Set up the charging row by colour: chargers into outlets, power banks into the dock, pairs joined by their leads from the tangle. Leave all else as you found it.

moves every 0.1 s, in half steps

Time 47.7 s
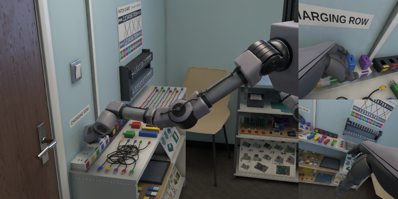C520 R610656707462591485417474549096t515488623i526605624m505606625r484606622l460602603e676658639 L437676623519573565597495477030t523477626i525400625m505466576r489467567l474468561e527625559

Lt497490500i501492498
Li500496498
Lt499497500i500497497
Li501495497
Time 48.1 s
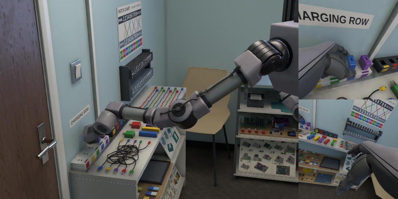C520 R610656707462591485417474549096t515488623i526605624m505606625r484606622l460602603e676658639 L436676623519573565597495477020t520469626i525405625m505466576r489467567l474468561e527625559

Li500497497
hold
Li501494499
Li500495501
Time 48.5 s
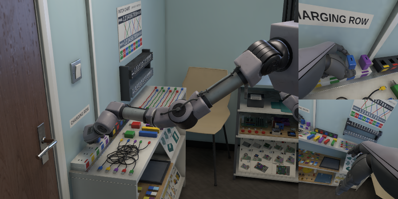C520 R610656707462591485417474549096t515488623i526605624m505606625r484606622l460602603e676658639 L437676623519573565597495477019t520469626i525406624m505466576r489467567l474468561e527625559

L494496501497500499500i500500502
L498494508486502504500i500501502
L503492517472502508500i500499501
L508492524467502511500i500497500
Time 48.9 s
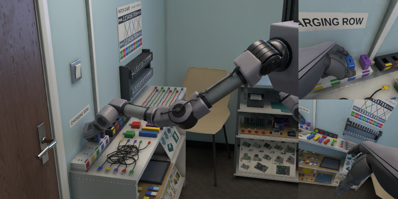C520 R610656707462591485417474549096t515488623i526605624m505606625r484606622l460602603e676658639 L436675625517582555597496476019t520469626i525405626m505466576r489467567l474468561e528626561

L508492524465502512500t500499500
L506492520465504512500t501498499i500500499
L506492520465504512500t501497499
L507494522465504512500
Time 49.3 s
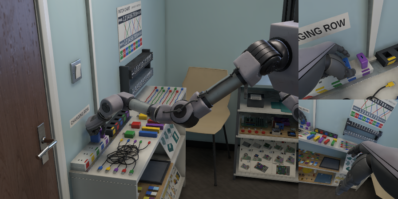C520 R610656707462591485417474549096t515488623i526605624m505606625r484606622l460602603e676658639 L438674628510594532597499475016t521466625i525405626m505466576r489467567l474468561e530629568

L508496521467502511500t500499500
L510504512479502508500
L511512503
L507518496498500501500
